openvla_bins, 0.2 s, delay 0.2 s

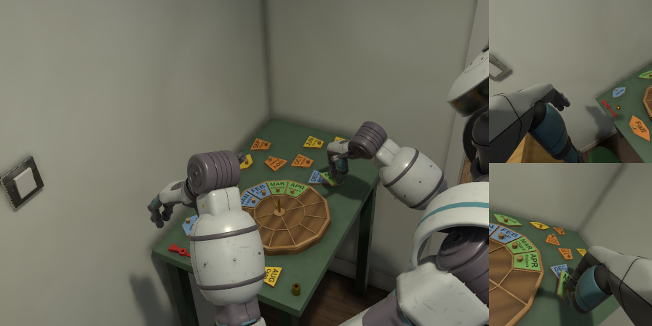R 299 40 1746, 4 76 65, -32 -60 73, 0, tips 21 43 153, 24 70 155, 9 56 78. L -133 149 1270, 8 78 62, 86 26 -43, 119, tips 21 14 152, 30 -130 154, 6 -130 154. Base. Camera 1205, -8 -78 -62

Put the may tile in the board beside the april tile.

117 133 124 133 160 154 0 128 128 128 128 128 128 128 128 128 128 128 128 128 128 128 255 128 128 128 128 128 128 128 128 128 128 128 128
